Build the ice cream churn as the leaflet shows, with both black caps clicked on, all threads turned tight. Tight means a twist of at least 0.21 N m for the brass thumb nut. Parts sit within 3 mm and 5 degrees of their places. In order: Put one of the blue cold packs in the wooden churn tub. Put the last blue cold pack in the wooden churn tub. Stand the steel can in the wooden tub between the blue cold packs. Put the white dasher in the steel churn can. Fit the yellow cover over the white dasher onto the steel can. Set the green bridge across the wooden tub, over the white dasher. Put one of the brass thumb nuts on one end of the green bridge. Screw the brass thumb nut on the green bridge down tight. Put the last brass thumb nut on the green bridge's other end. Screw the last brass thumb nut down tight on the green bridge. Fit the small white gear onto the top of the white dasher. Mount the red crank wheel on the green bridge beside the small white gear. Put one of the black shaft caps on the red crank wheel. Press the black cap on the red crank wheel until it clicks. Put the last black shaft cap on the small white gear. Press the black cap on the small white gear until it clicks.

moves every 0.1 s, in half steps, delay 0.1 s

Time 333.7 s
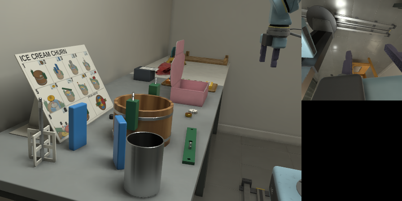C516 R602530488505600506490494599072e602443411

hold
R495490497
R486474493
R461468479499500502500
R431474463499498504500
R408486450498496506500
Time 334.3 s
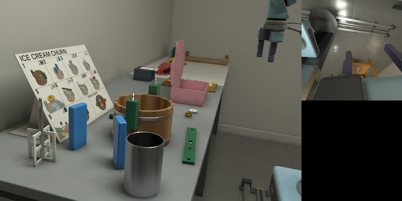C516 R596525484504600506490494599072e602442408

R397496442497494508500
R390500441498494511500
R389500440497494512500
R389500440495494514500
R390500441497492512500
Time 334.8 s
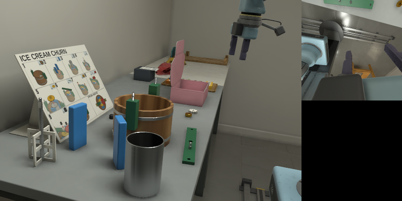C516 R567524468495600504485495599072e602441399

R390500441497492512500
R389500440495494514500
R390502441495494514500
R390504441497494512500
R390508441495494511500
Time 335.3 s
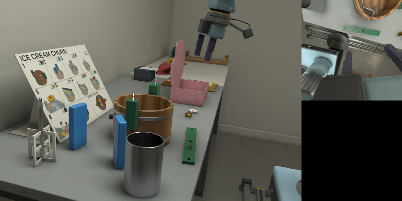C516 R537524451484599500479497598072e598441398

R390512441495494511500
R392520442497494512500
R394528443495494514500
R395538444494492513500
R400550447495492511500
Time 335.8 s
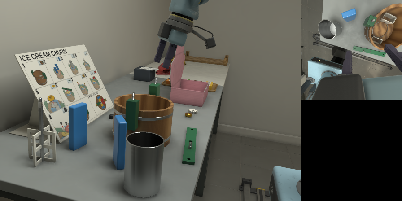C516 R507530435473596494473499596072e586444402

R411568452497494512500
R424586459497496512500
R444592472496496509500
R465592484
R483578493499498504500
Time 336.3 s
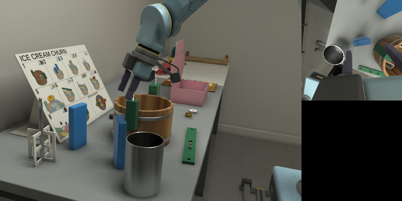C516 R487550423466593488468500595072e567451410

R494558498
R501530503
R502512501
hold
hold
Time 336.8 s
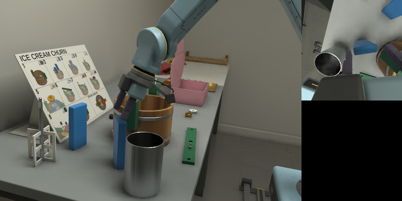C516 R485561423464593488468500595072e560457415

hold
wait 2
R500510500
R500522500
R500528500498500499500
R502526501
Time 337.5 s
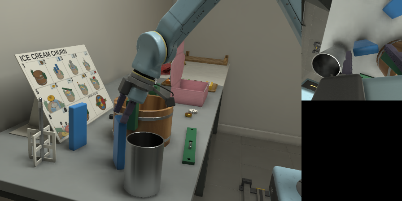C516 R485564423464593488468500595072e559458416

R501518503
R501510503
R499504502
hold
hold
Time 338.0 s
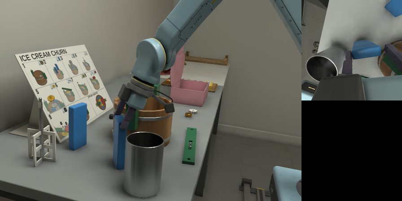C516 R485568423464593488468500595072e557460419

hold
R500500500500500500480
hold
hold
hold
hold
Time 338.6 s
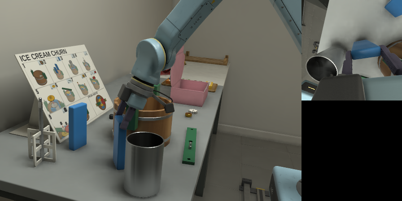C516 R485568423464593488468500595059e557460419

hold
R500490500500500500490
R500470500
R500442500
R500418500
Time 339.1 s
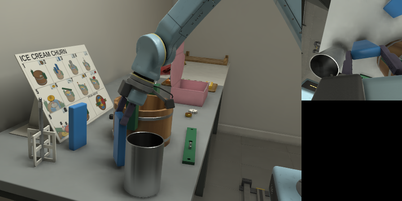C516 R485563423465593487468501595059e558459417

R500400500
R500388500
R501382503
R498380506500502500500
R497392527500510500500
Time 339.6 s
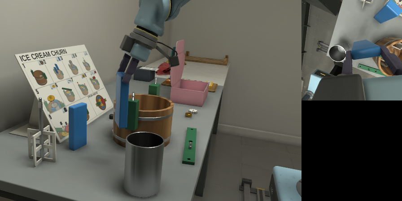C516 R486534424465593488468500595059e571450408

R492410562502522501500
R488438593500532500500
R487464609500534500500
R487484616500534500500
R488496622501536503500
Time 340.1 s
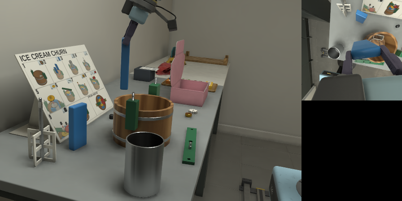C516 R483516445463593497492500600059e573449409

R487512619502536501500
R488528615500536500500
R490546594500532500500
R493564568502524501500
R496562538502514501500
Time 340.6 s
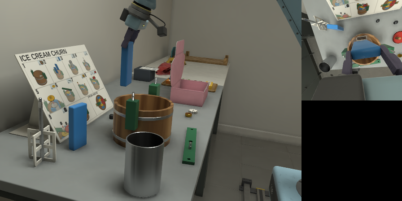C516 R480523475464593508524501597059e562458421

R500550514500506500500
R502530501
R501512498
hold
hold
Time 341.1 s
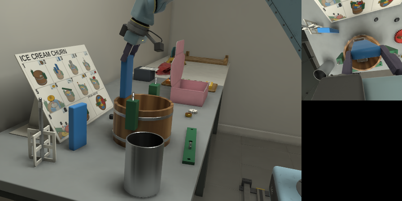C516 R479533478464593510528501596059e559461425

hold
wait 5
R500520500
R500542500
R498562499
R501574498
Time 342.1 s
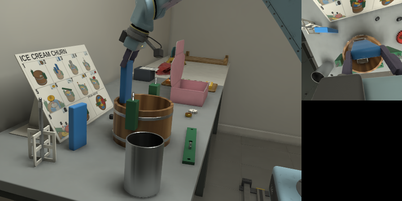C516 R479539478464593510528501596059e558462426

R501580498
R502576501
R502568501
R500556500
R498540499
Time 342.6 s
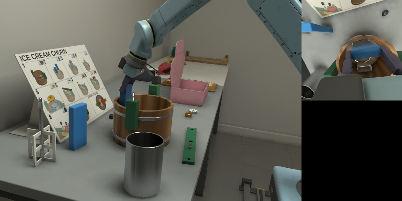C516 R479558478464593510528501596059e553468431

R501528498
R502514501
hold
R500500500
hold
R500500500500500500513
hold
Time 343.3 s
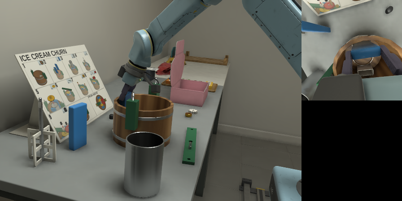C516 R479565478464593510528501596059e551471433

hold
hold
R500498500
R499482497
R494464494
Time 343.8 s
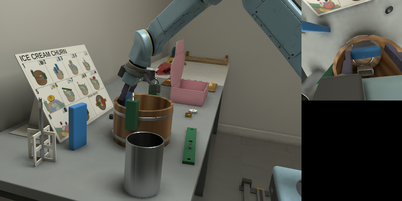C516 R479564478464593510528501596072e551471433

R473452475500504500500
R449452454500510500500
R427468434500514500500
R413488425500516500500
R407500420500516500500
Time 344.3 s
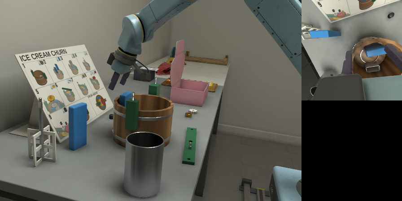C516 R469554469464593512534501594072e547468422

R411502421500516500500
R422512430502514501500
R434524441502510501500
R459532465500506500500
R483532486
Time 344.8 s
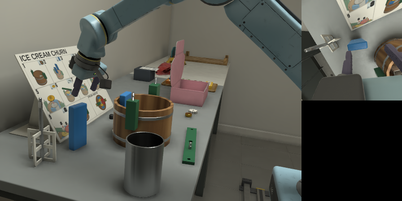C516 R447556449466593517547500588072e532478407

R497522498
hold
hold
hold
hold
hold
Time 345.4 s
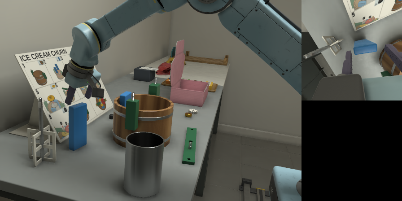C516 R445561447467593517548501588072e529481406

hold
R500510500
R500520500
R500528500
R502528501
R502520501
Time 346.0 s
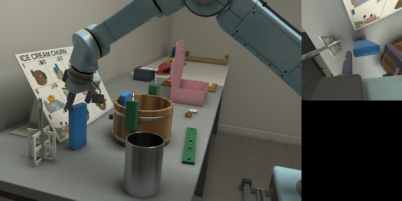C516 R445566447467593517548501588072e528482406

R502510504
hold
hold
hold
R500500500500500500480
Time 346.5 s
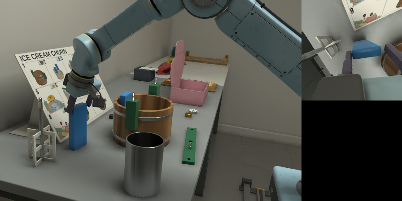C516 R445568447467593517548501588072e528483407

hold
hold
hold
hold
hold
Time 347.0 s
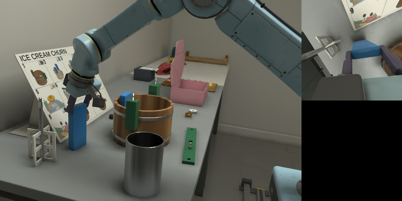C516 R445568447467593517548501588059e528483407

R500498500500500500490
R500480500
R502458501
R503428502
R506408502500498500500
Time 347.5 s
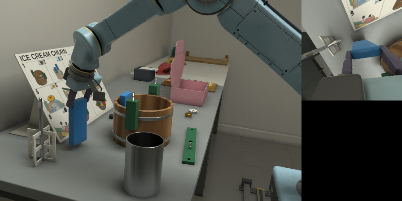C516 R446562447467593517548501588059e529481407

R517392504500494500500
R528388509500492500500
R543390515500492500500
R558404517500492500500
R577418525500492500500
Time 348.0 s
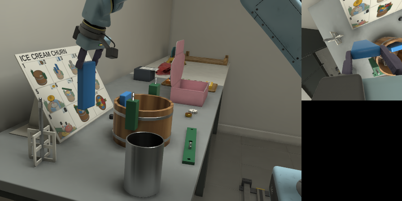C516 R451535449466593515543501590059e540469407

R592436528500492500500
R604460532500492500500
R609480535501492498500
R612492537501492498500
R614498536500492500500
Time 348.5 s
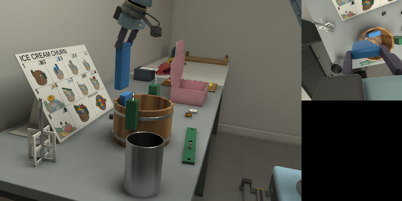C516 R480520459465593513535500594059e562454408

R612508534500492500500
R609518535500492500500
R588534528500494500500
R566546520501496498500
R537546513
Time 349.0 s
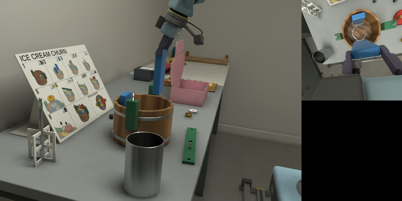C516 R508526467463592510529501596059e579447409

R514536505
R503520499
R500506500
hold
R500498500
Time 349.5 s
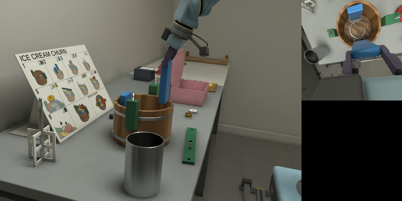C516 R511533468464593511528500596059e580447411

hold
hold
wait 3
R500520500
R500544500
R499562502
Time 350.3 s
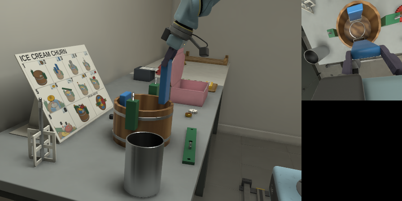C516 R511534468464593511528500596059e579448412

R500574500e470518526
R502578501500500500500e470520530
R502578501e474522535
R503568499e478522536
R501556498500500500500e482520531
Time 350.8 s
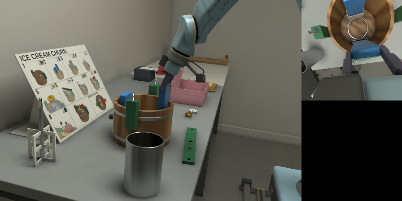C516 R511554469464593510528500596059e572453420

R501540498e486516524
R500526500e493512517
R500514500e496506509
Re499502502
hold
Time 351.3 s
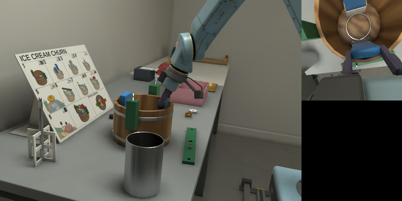C516 R511564468464593510528501596059e569456426

hold
R500500500500500500513
hold
hold
hold
R500498500
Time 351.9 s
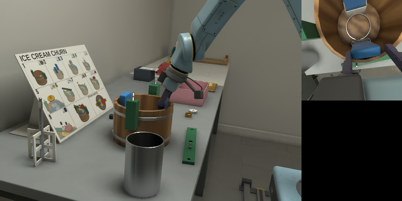C516 R511564468464593510528501596072e569456426

R499482497
R497462491
R489452463500506500500
R481456434500512500500
R476472414500516500500
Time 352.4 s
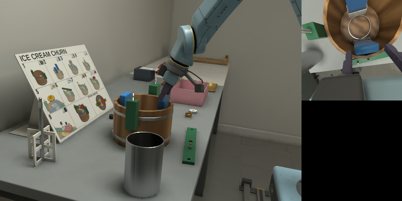C516 R510559467464593510529501596072e570453419

R475492408500520500500e495486436
R472502406500522500500e492490444
R473502407500522500500e489494442
R473502404500522500500e485496437
R472504406500522500500e483500436
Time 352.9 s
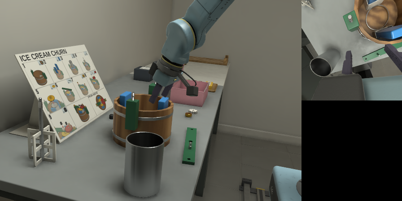C516 R503555440466593517547500588072e569449401

R472504406498522499500e483502436
R474504403498524499500e485506437
R472504399500526500500e486508438
R470508398500524500500e483512440
R473518404500520500500e475516440
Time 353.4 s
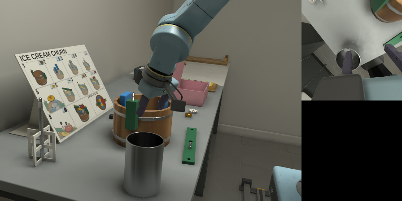C516 R496555414471593524565500576072e565450384

R480530426500514500500e471520447
R487534458e471520464
R494530484
R499516497499502502500
hold
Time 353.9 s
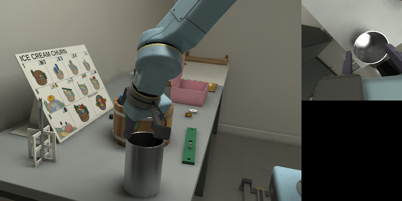C516 R491563397474593527572500569072e558455372

hold
hold
hold
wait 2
R500514500498500499460
R500526500498500499460
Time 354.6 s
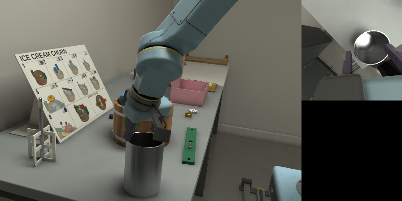C516 R491563397474593527573501569072e558455371

R500534500500500500460
R502534501500500500460
R503524502501500498467
R503512502
hold
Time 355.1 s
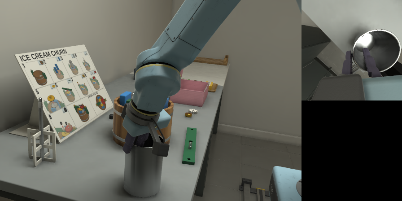C516 R492571398475593527573500569020e552459370

hold
hold
R500500500
hold
hold
R500500500500500500480
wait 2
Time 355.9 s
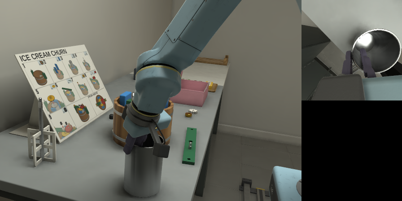C516 R492571398475593527573500569015e552459370

hold
hold
hold
R500488500
R500466500
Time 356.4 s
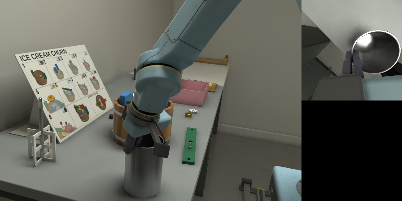C516 R492571398475593527573500569004e552459370

R501438503500498500500
R501410506500496500500
R500388514500494500500
R499378523502492501500
R499382538502492501500
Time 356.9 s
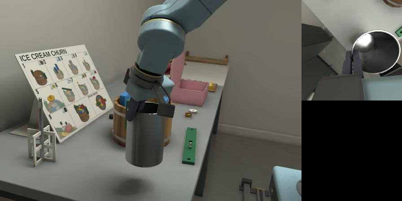C516 R492549400474593526570500571003e565450376

R499388552500490500500
R498400571500490500500
R499418591500490500500
R499440605502490501500
R498464617502490501500
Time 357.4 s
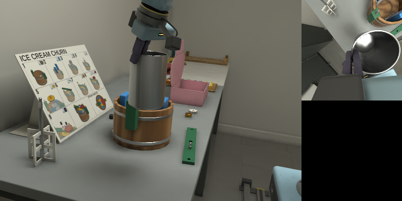C516 R491522419471593523563501577003e579444386

R499480623501490498500
R500492628501490498500
R500500625502490501500
R500508625503490499500
R501524614503492499500
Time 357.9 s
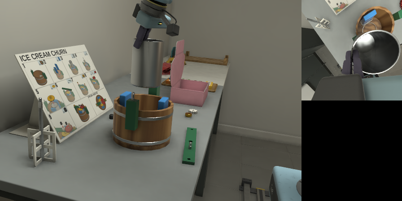C516 R491519453469593520556501583003e573447398

R501542592501494498500
R501548563
R500544532
R502530508502500501500
R501512498
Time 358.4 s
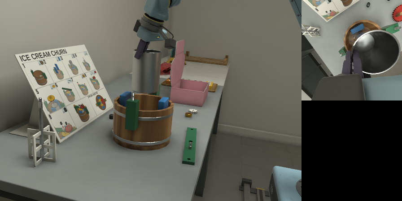C516 R491530471468593519552500585003e564453410

hold
hold
hold
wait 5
R500520500
R500542500
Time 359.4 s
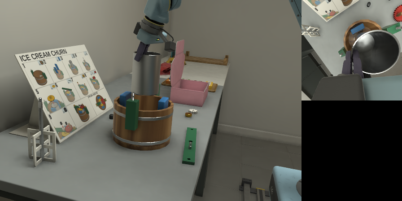C516 R491531471468593519552500585003e564453411

R499562502
R500572500
R500578500
R500576500
R503574499
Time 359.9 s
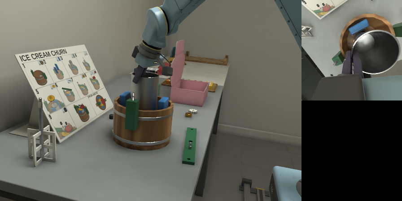C516 R490548471468593519552501585003e559458415

R503568499
R502552501
R500538500
R501528498
R501522498
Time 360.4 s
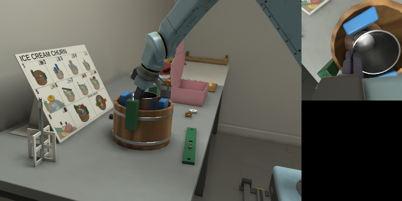C516 R490566471468593519553501585003e553464421

R503512499
hold
R500498500
hold
hold
